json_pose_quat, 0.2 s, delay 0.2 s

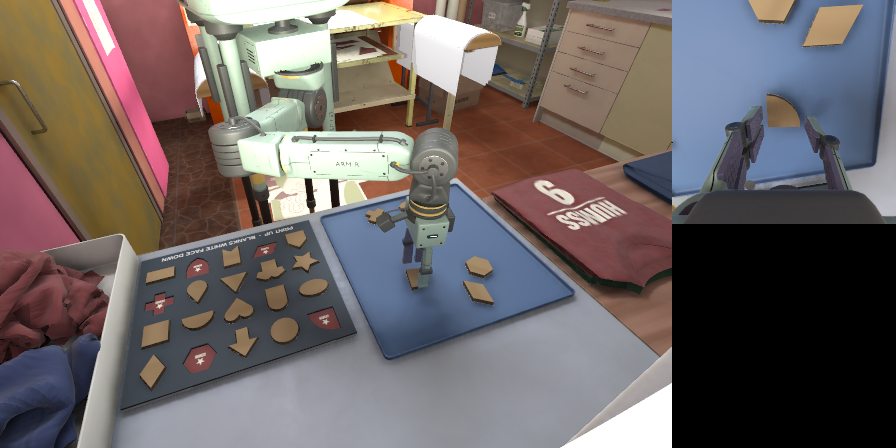R 761 -16 45, 0 0 -100, 91 -40 0, 54. Base. Camera 1099 -360 558, -68 34 -65, 49 87 -5
{"arm": {"position": [0.761, -0.016, 0.045], "rotation": [0.000, 0.838, 0.546, 0.000], "gripper": 0.054}, "base": [0.000, 0.000, 0.000]}

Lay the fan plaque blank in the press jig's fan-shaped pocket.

{"arm": {"position": [0.761, -0.016, 0.028], "rotation": [0.000, 0.840, 0.543, 0.000], "gripper": 0.040}}
